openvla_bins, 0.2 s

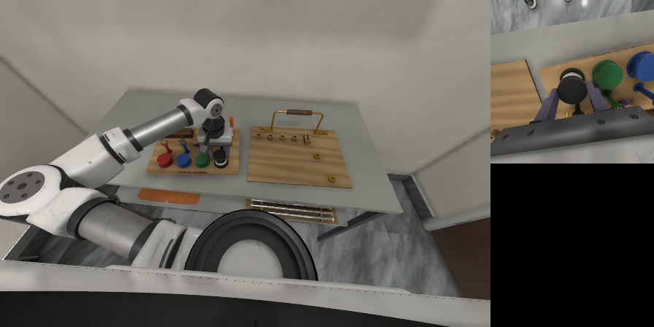R -99 -35 629, 0 56 83, -100 0 1, 51. Base. Head 4 56. Camera 595, 0 -56 -83

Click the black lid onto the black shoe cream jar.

128 130 132 128 128 128 96 128 128 128 128 128
